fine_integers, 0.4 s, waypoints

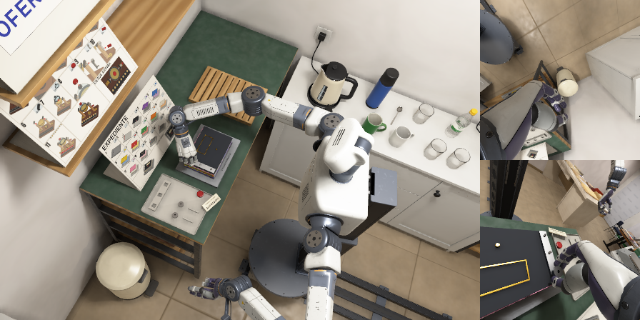R 604 -153 92, -1 4 -100, -56 83 4, 20, tips 15 28 124, 24 63 126, 6 64 126, -10 41 66, -21 39 59. L 463 403 159, 95 -3 -31, 31 1 95, 10, tips 15 -34 124, 24 -59 125, 7 -60 125, -10 -40 66, -21 -39 59. Camera 398 645 1703, -1 -46 -89, -98 -17 10
60369,-15279,9164,-9159,29984,605,2031,1502,2842,12441,2376,6348,12562,618,6399,12574,-1021,4070,6608,-2098,3912,5948,46286,40304,15935,14342,14235,10136,990,1522,-3444,12437,2353,-5909,12511,664,-5959,12511,-1000,-4031,6562,-2122,-3892,5929

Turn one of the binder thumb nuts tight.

60296,-15257,8979,591,31189,452,134,1761,5079,11691,2180,5322,12144,537,5295,12077,-1019,4070,6168,-2005,3914,5601,46275,40279,15958,14342,14233,10140,979,1520,-3446,12435,2352,-5891,12506,646,-6040,12521,-1011,-4025,6539,-2089,-3895,5936
